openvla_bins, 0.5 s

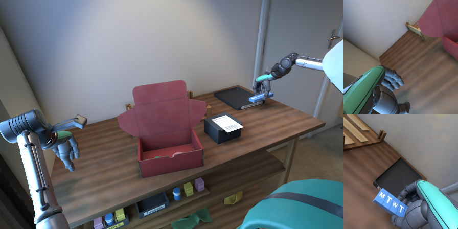R 457 -96 970, 9 87 49, -45 -40 80, 30, tips 16 23 124, 21 68 126, 4 68 125, -13 68 122, -28 64 110. L -305 143 584, 9 87 48, 27 45 -85, 40, tips 15 -20 124, 21 -74 125, 4 -74 125, -12 -75 122, -27 -77 109. Base. Camera 507, -10 -87 -48

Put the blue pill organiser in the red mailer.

128 128 128 128 128 128 40 128 128 128 128 128 128 128 128 128 128 128 128 128 128 128 128 128 128 128 128 128 105 128 128 128 128 128 128 128 128 128 128 128 128 128 128 128 107 174 116
